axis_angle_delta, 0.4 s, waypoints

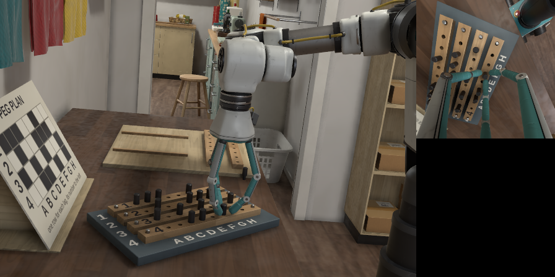R 436 87 51, 0 0 -100, -50 87 0, 20, tips 0 -17 199, 14 8 200, -14 8 200. Base. Camera 471 1026 453, 1 -96 -27, -100 -3 9

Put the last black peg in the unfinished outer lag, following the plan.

position: -0.1 -0.5 2.2; gripper: 2.1; thumb: 0.0 0.0 0.0; index: -0.1 -0.1 0.0; middle: 0.1 0.0 0.0
base: 0.0 0.0 0.0
